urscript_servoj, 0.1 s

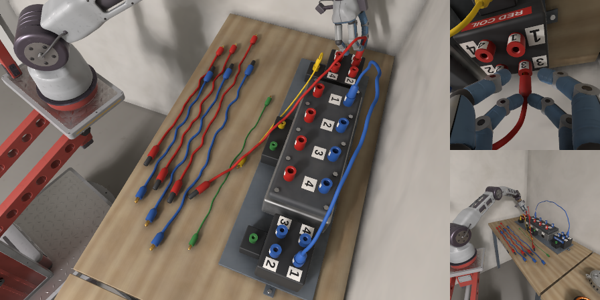R joints 40 57 47 -26 57 -35, 886 -608 147, 3 -50 -86, 100 9 -2, 33, tips 18 -25 147, 18 24 147, -18 10 144, -18 -10 144. Torso joints 361. Base. Camera 30 -827 852, 41 34 -85, 64 -77 1
servoj([0.6943, 1.0015, 0.8143, -0.4507, 0.9936, -0.6074])
rq_move(188)
set_thumb([0.018, -0.025, 0.147])
set_index([0.018, 0.024, 0.147])
set_middle([-0.018, 0.010, 0.144])
set_ring([-0.018, -0.010, 0.144])
set_torso([0.361])
set_base([0.000, 0.000, 0.0000])

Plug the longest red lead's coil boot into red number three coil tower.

servoj([0.6942, 1.0130, 0.8257, -0.4563, 0.9762, -0.5968])
set_index([0.018, 0.025, 0.147])
set_middle([-0.018, -0.009, 0.134])
set_ring([-0.018, 0.009, 0.134])
set_base([0.000, 0.000, 0.0001])
